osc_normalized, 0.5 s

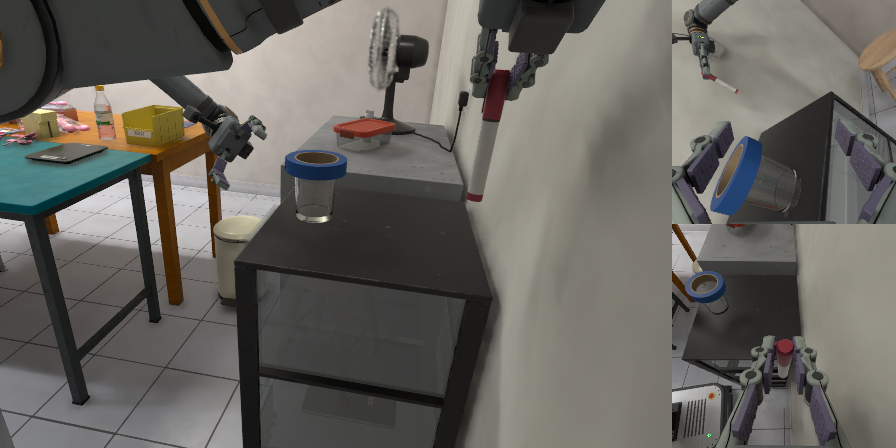R 630 37 297, 14 77 -62, 99 -17 0, 18. L 302 341 108, 41 -91 -9, -57 -18 -80, 104. Camera 479 -399 329, 0 91 -41, 100 2 6

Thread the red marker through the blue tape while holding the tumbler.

[0.000, 0.000, 0.000, 0.000, 0.000, 0.000, 0.99, 0.068, 0.265, -0.098, -0.254, 0.454, 0.239, -0.96]
